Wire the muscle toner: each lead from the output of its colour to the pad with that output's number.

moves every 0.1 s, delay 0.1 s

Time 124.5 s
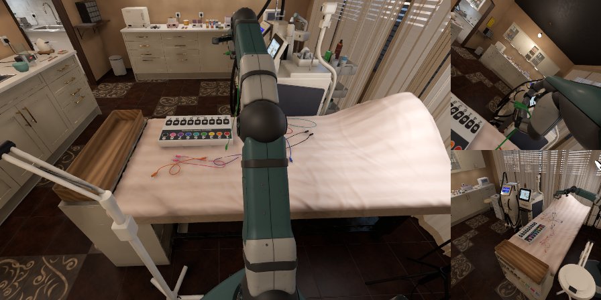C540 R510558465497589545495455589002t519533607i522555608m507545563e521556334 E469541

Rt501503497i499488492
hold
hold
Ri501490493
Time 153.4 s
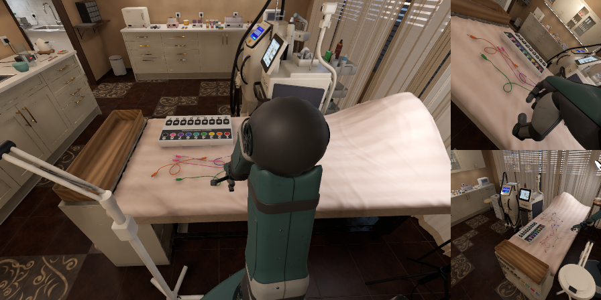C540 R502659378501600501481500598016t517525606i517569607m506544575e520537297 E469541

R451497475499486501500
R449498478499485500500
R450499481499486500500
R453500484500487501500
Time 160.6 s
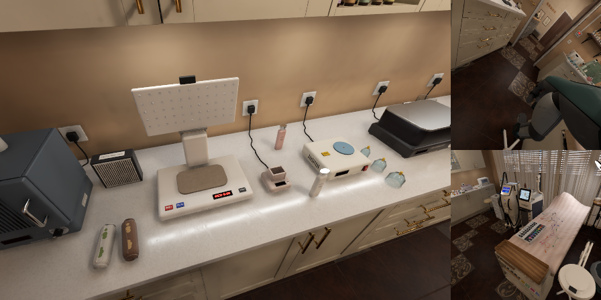C541 R641658216500600500598500519017t517525606i517569608m506544575e560536196 E577541

B503500574
B503500570
B502500565
B502500560
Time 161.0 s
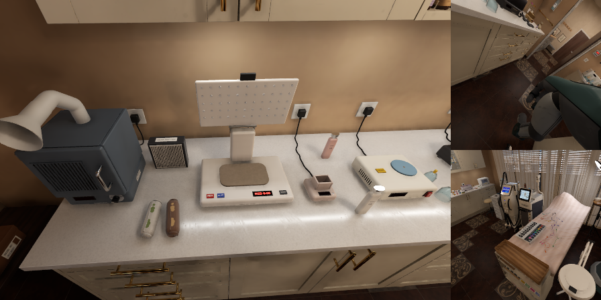C541 R641658216500600500598500519017t517525606i517569608m506544575e560536196 E577541

B502500555
B502500550
B502500544
B501500537
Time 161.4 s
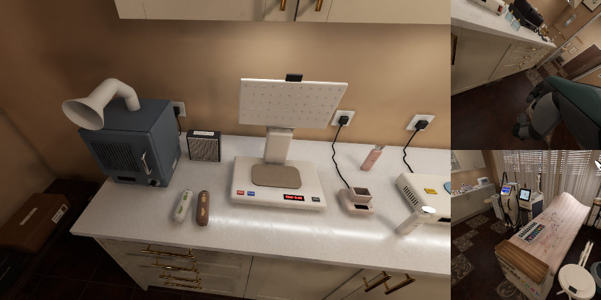C541 R641658216500600500598500519017t517525606i517569608m506544575e560536196 E577541

R500500499 B501500530
B501500524
B501500518
R501500500 B500500510
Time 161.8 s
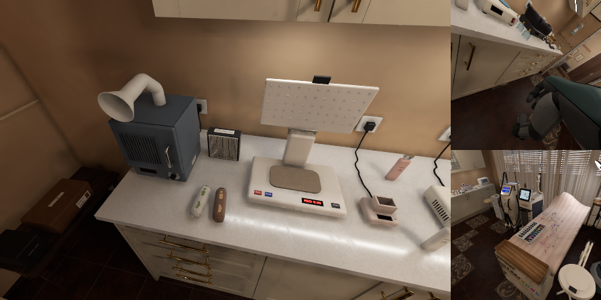C541 R641658216500600500598500519017t517525606i517569608m506544575e560536196 E577541

B501500503
B506500497
B514500492
B523500488
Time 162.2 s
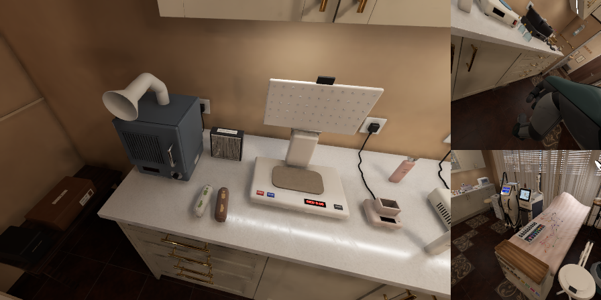C541 R642658216500600500598500519017t517525606i517569608m506544575e560536197 E577541

B531500484
B539499480
R501500499 B546499476
B552499474
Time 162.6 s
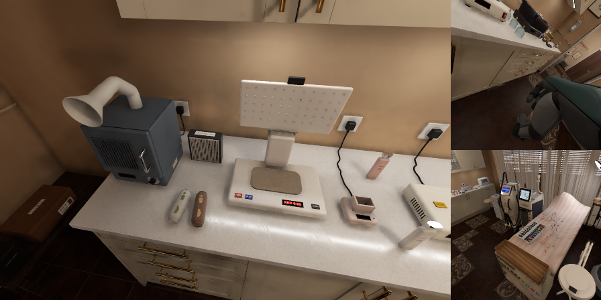C541 R642658216500600500598500519017t517525606i517569608m506544575e558536196 E577541

B557499471
B562498468
B566498466
B568498465
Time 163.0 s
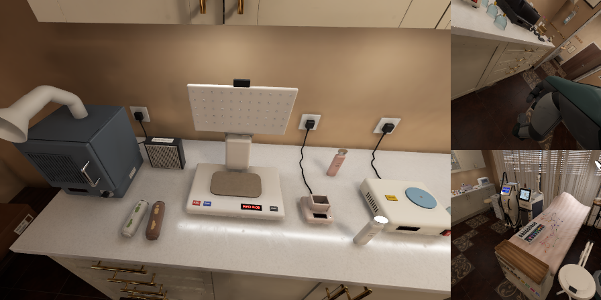C541 R641658215500600500598500519017t517525606i517569608m506544575e556536196 E577541

B570498464
B571498463
B570498464
B568498464
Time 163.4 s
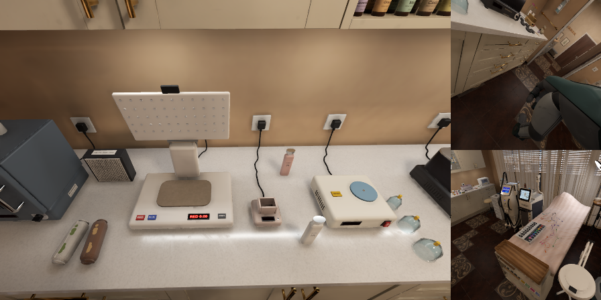C541 R641658215500600500598500519017t517525606i517569608m506544575e556536196 E577541

B565498466
B561498468
B556498471
B550498474
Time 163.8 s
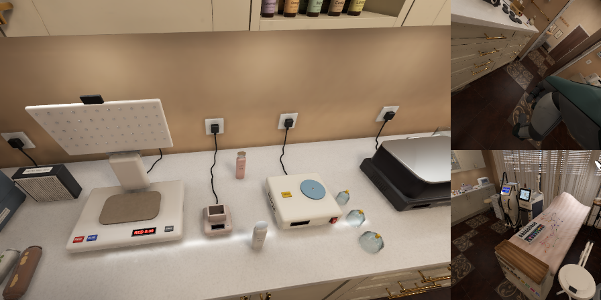C541 R641658215500600500598500519017t517525606i517569608m506544575e560536197 E577541

B543499479
B536499483
B529499486
R499500500 B520499490
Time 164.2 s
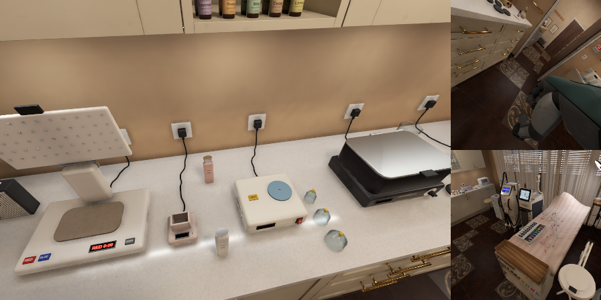C541 R641658215500600500598500519017t517525606i517569608m506544575e558536196 E577541

B511499495
B505500498
B506499499
B513499499
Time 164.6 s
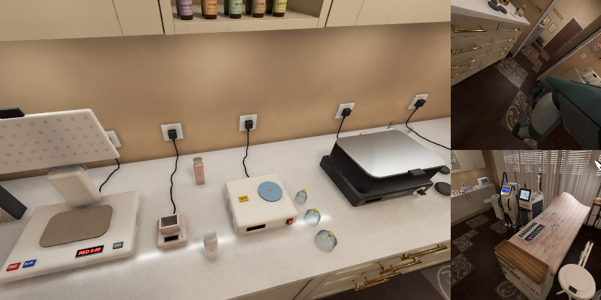C541 R641658216500600500598500519017t517525606i517569608m506544575e560536197 E577541

B522499500
B531500502
B538500503
B545500502
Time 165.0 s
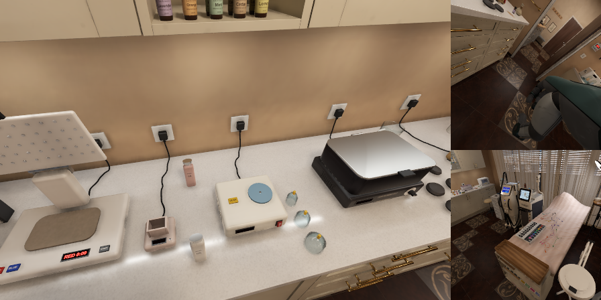C541 R641658216500600500598500519017t517525606i517569608m506544575e558536196 E577541

B551500501
B557500501
B562500501
B565500501
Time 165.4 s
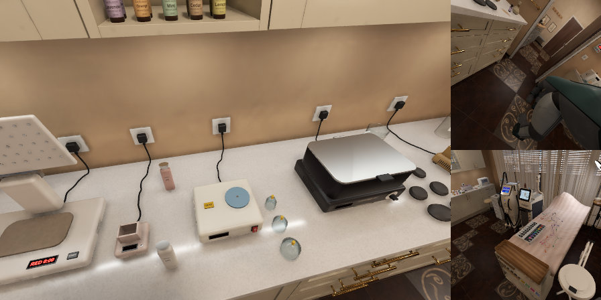C541 R641658216500600500598500519017t517525606i517569608m506544575e560536197 E577541

B568500501
B570500501
B571500501
B571500501
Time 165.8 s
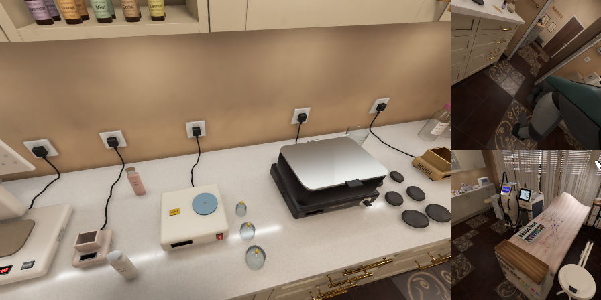C541 R641658216500600500598500519017t517525606i517569608m506544575e556536196 E577541

B570500501
B567500500
B564500500
B560500500
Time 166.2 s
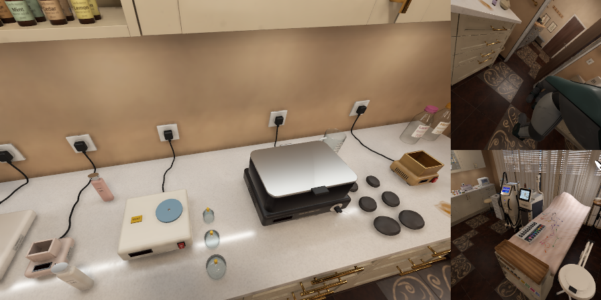C541 R641658216500600500598500519017t517525606i517569608m506544575e556536196 E577541

B555500501
B549501500
B543501500
B536500499
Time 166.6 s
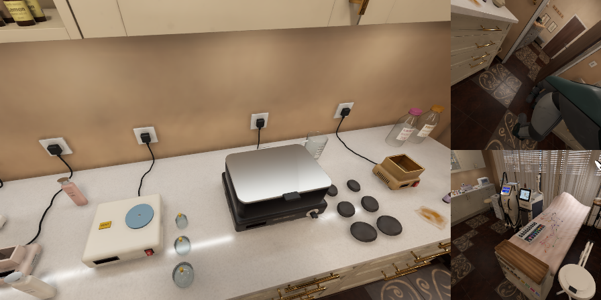C541 R641658216500600500598500519017t517525606i517569608m506544575e557536196 E577541

B528500498
B520500499
B512500500
hold
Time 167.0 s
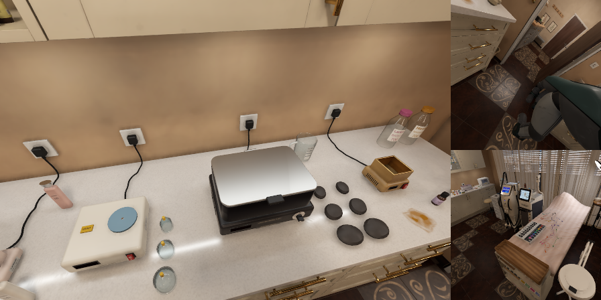C541 R641658216500600500598500519017t517525606i517569608m506544575e559536196 E577541

B503500495
B508500488
B515500480
B521500474
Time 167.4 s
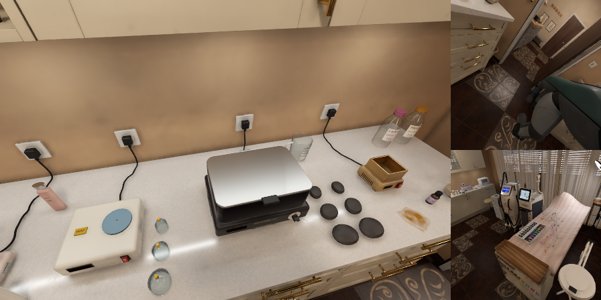C541 R641658215500600500598500519017t517525606i517569608m506544575e559536197 E577541

B526500468
B531499463
B536499457
R501500499 B541499451
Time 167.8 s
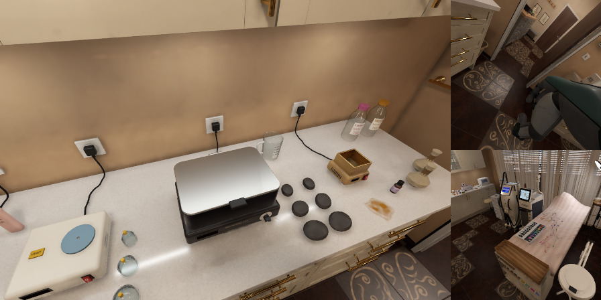C541 R641658216500600500598500519017t517525606i517569608m506544575e560536197 E577541

B546498445
B550497439
B553497436
B557497433
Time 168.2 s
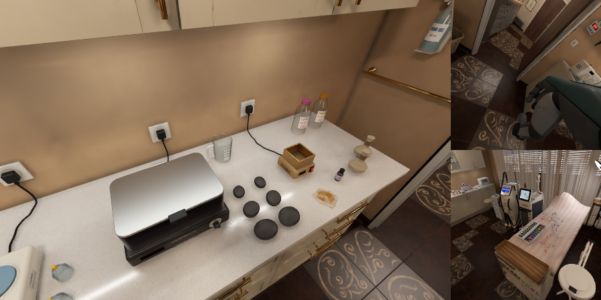C541 R641658215500600499598500519017t517525606i517569608m506544575e557536197 E577541

R500500499500501500500 B560496428
B563496423
B565495422
R500500499500500500500 B567495420
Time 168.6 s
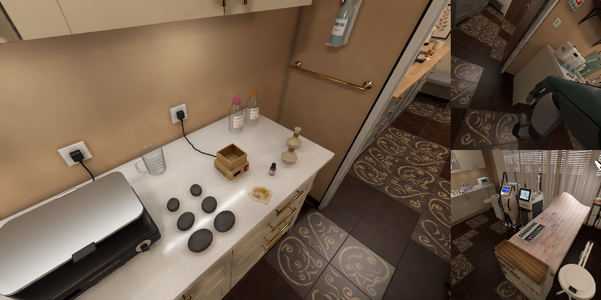C541 R641658215500600500598500518017t517525606i517569608m506544575e556536196 E577541

B569495418
B570495418
B571494416
B570494416
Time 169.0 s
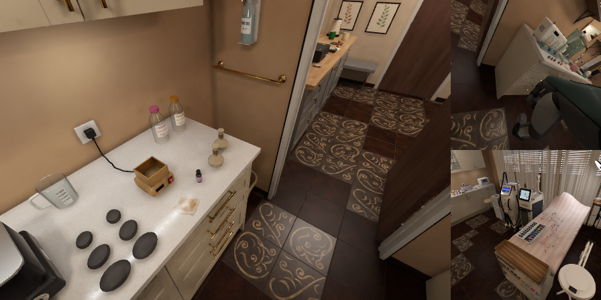C541 R641658215500600500598500518017t517525606i517569608m506544575e556536196 E577541

B570494417
B569494419
B568494421
B566495423
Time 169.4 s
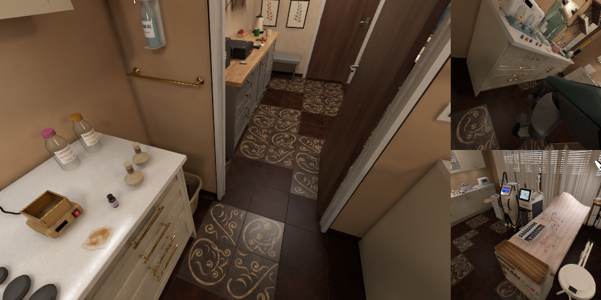C541 R641658215500600500598500518017t517525606i517569608m506544575e556536196 E577541

B564495426
B561495427
B559495431
B555496436
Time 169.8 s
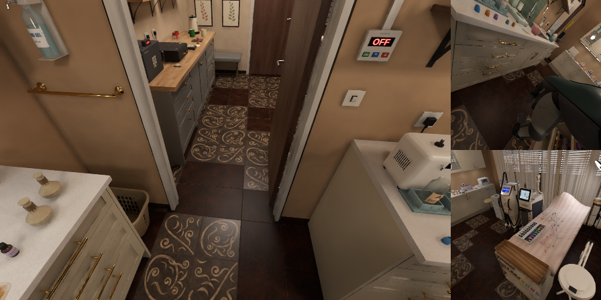C541 R641658215500600500598500518017t517525606i517569608m506544575e556536196 E577541

B551496441
R500500500 B546497446
B543497452
B538497457
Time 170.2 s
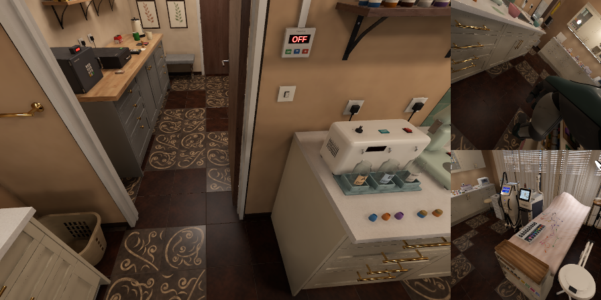C541 R641658215500600500598500518017t517525606i517569608m506544575e557536197 E577541

B533498463
R499499500 B527498472
B522499478
B517499484
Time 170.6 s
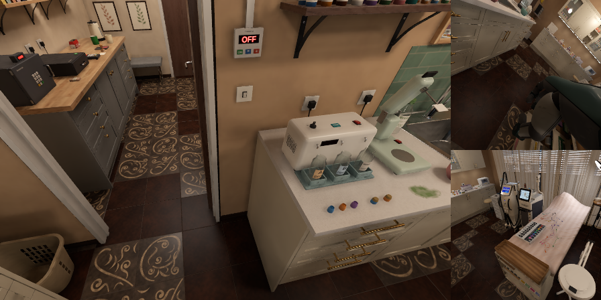C541 R641658216500600500598500518017t517525606i517569608m506544575e558536197 E577541

R499500500 B511499490
B505499495
hold
hold
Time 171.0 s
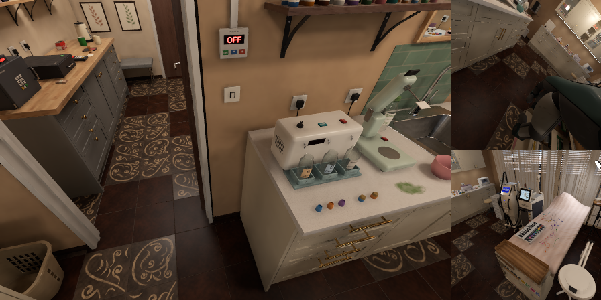C541 R641658216500600500598500518017t517525606i517569608m506544575e559536197 E577541

hold
hold
hold
hold
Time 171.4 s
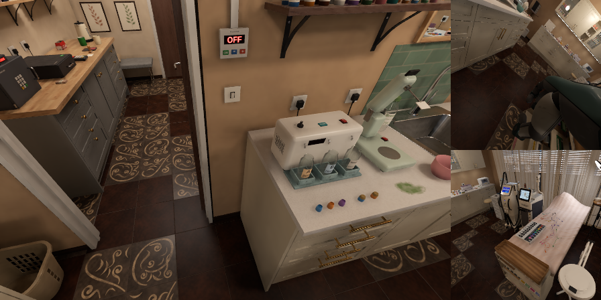C541 R641658216500600500598500518017t517525606i517569608m506544575e560536197 E577541

hold
hold
B500500500 E498500
E485499
E460498
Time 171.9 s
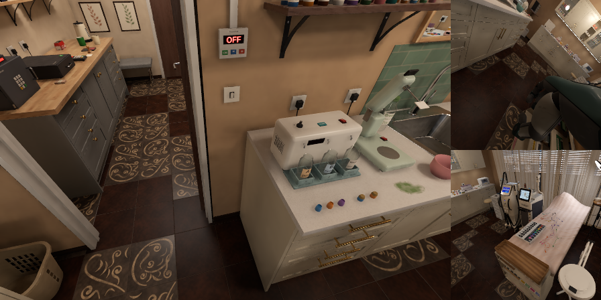C541 R641658216500600500598500518017t517525606i517569608m506544575e560536197 E577541

E429496
E398494
E372492
E353490
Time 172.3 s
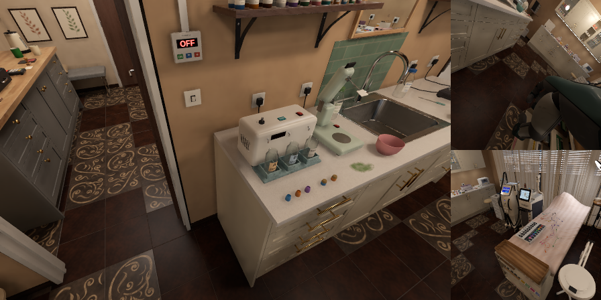C540 R640658250500600500591500542017t517525606i517569608m506544575e566537212 E563540

E342489
E339489
E345490
E360491
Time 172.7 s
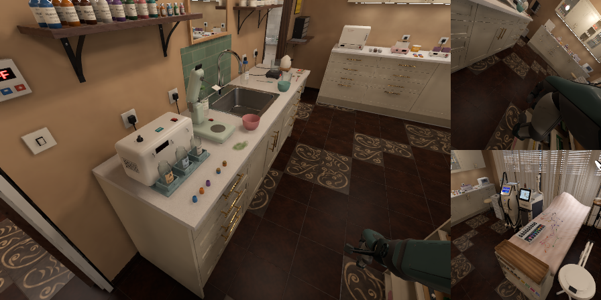C537 R598659329500600500546500589017t517525606i517569608m506544575e563538253 E525538

E383493
E413494
E446496
hold
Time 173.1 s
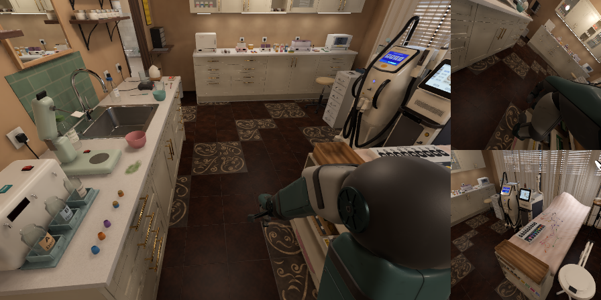C535 R532660364500600500493500600017t517525606i517569608m506544575e541538281 E494536

hold
hold
hold
hold
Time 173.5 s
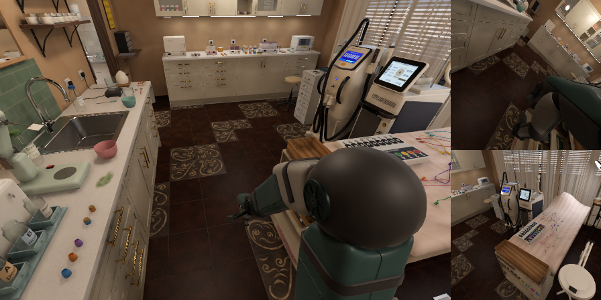C535 R519660366500600500484500599017t517525606i517569608m506544575e536538284 E489535

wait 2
B502500500
B505500500
B509500501
B514500502
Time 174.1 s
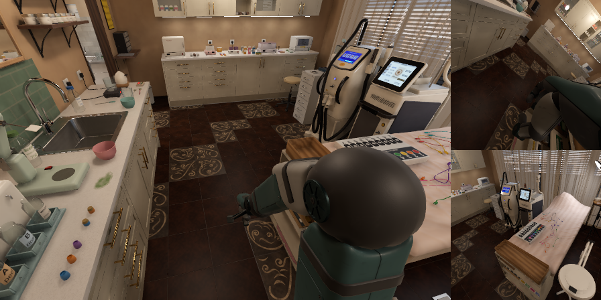C535 R519660366500600500484500599017t517525606i517569608m506544575e536538284 E489535

B518500502
B522500503
B526500504
B530500504
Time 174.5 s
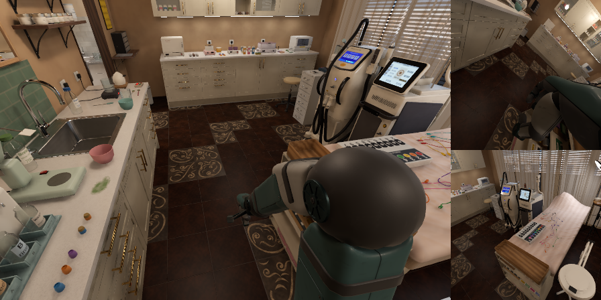C535 R519660366500600500484500599017t517525606i517569608m506544575e536538283 E489535

B534501504
B538501504
B542501503
B545501501
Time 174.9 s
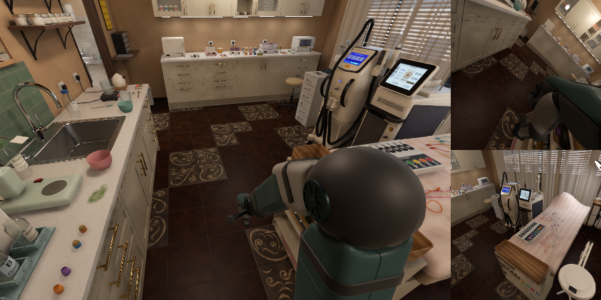C535 R519660366500600500484500599017t517525606i517569608m506544575e536538282 E489535

B548501501
B551501500
B554501500
B557501499
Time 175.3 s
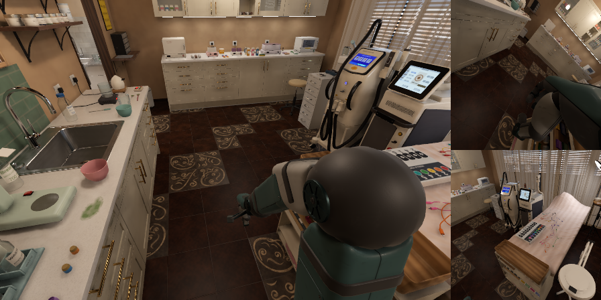C535 R519660366500600500484500599017t517525606i517569608m506544575e537538281 E489535

B560500499
B563500498
B566500499
B568500500
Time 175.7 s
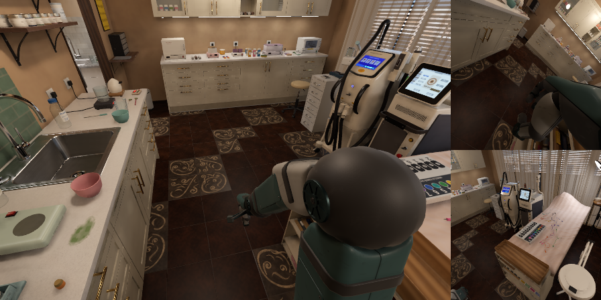C535 R519660366500600500484500599017t517525606i517569608m506544575e537538281 E489535

B569500499
B571500499
B572500499
B573500500
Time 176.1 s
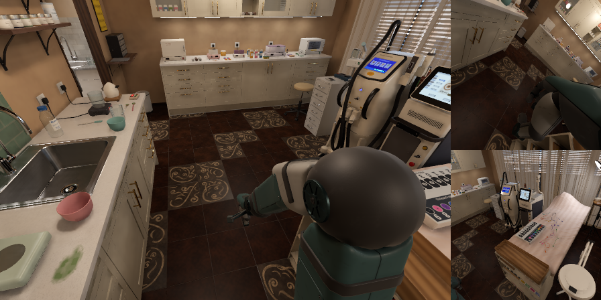C535 R519660366500600500484500599017t517525606i517569608m506544575e537538280 E489535

B574500500
B575500500
B576500499
B576500499
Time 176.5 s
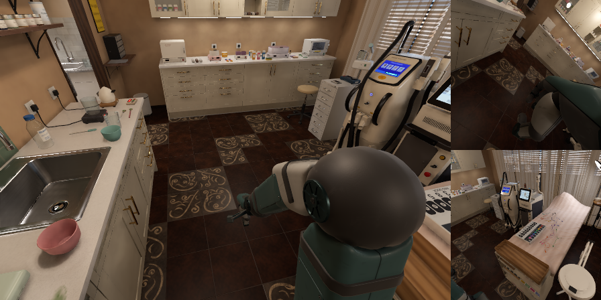C535 R519660366500600500484500599017t517525606i517569608m506544575e537538280 E489535

B576500500
B575500500
B575500500
B575500500
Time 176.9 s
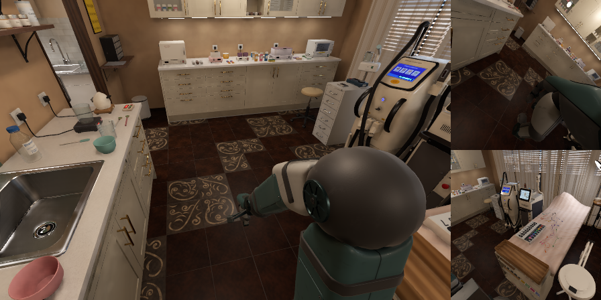C535 R519660366500600500484500599017t517525606i517569608m506544575e537538280 E489535

B573500500
B573500499
B571500499
B569500500
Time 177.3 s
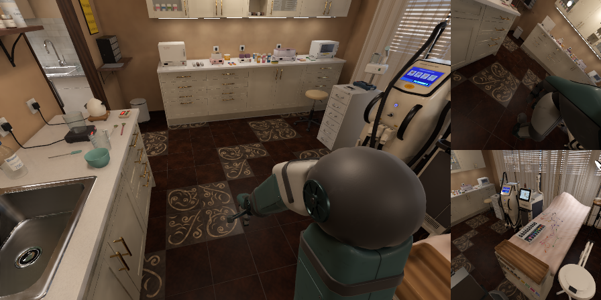C535 R519660366500600500484500599017t517525606i517569608m506544575e537538280 E489535

B568500500
B566500500
B563500499
B561500499
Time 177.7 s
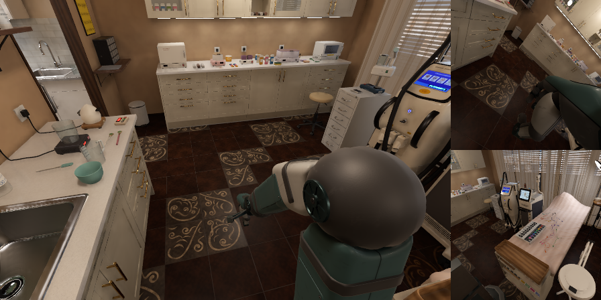C535 R519660366500600500484500599017t517525606i517569608m506544575e536538284 E489535

B558500500
B555500500
B552500500
B549500500
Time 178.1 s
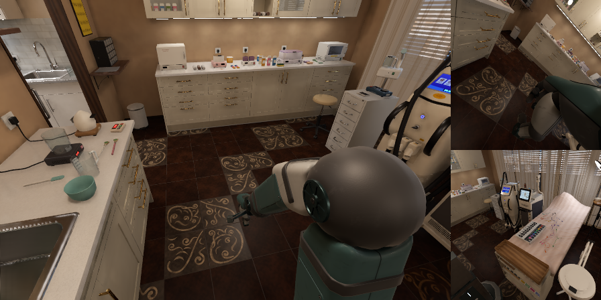C535 R519660366500600500484500599017t517525606i517569608m506544575e537538281 E489535

B545500500
B542500500
B539500500
B535500500
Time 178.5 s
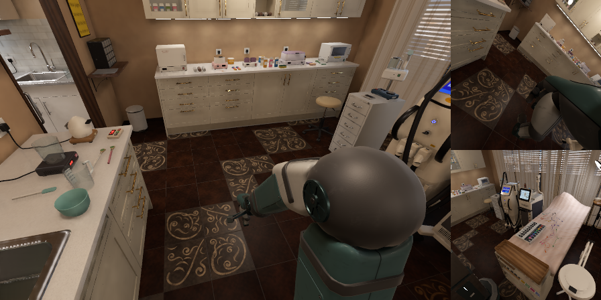C535 R519660366500600500484500599017t517525606i517569608m506544575e536538282 E489535

B531500499
B526500499
B522500500
B519500500
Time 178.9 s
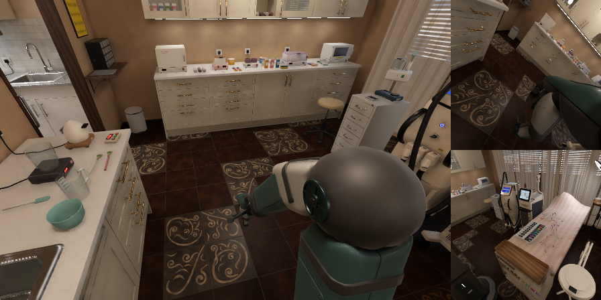C535 R519660366500600500484500599017t517525606i517569608m506544575e536538283 E489535

B515500500
B510500500
B506500500
B503500499
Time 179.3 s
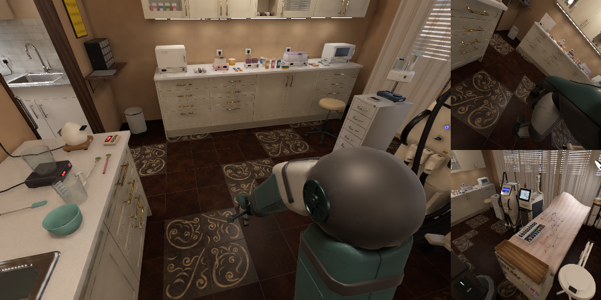C535 R519660366500600500484500599017t517525606i517569608m506544575e536538284 E489535

B504500495
B509500489
B515500482
B521500475
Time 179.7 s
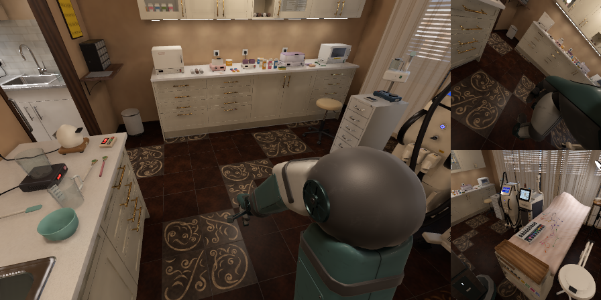C535 R519660366500600500484500599017t517525606i517569608m506544575e536538284 E489535

B527499468
R501500501 B533499462
B538499457
B542498451
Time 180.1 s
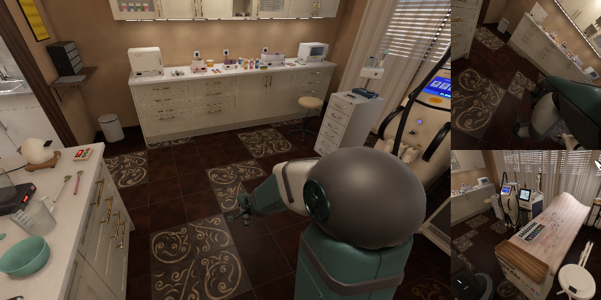C535 R519660366500600500484500599017t517525606i517569608m506544575e536538284 E489535

B547498445
B551497441
B556497436
B559496432
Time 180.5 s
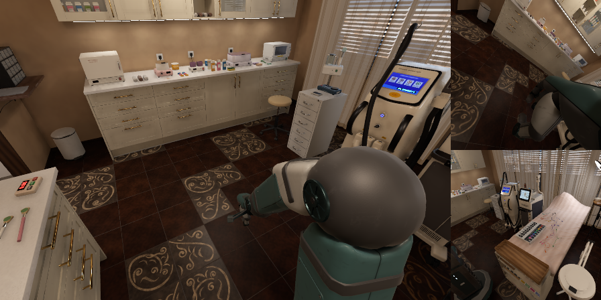C535 R519660366500600500484500599017t517525606i517569608m506544575e536538284 E489535

R501500500 B563496428
B565495425
R501500500 B568495423
B570495421
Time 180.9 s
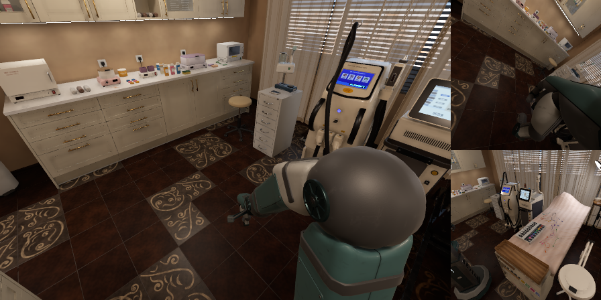C535 R519660366500600500484500599017t517525606i517569608m506544575e536538281 E489535

B572495419
B572494416
B573494415
B574494416
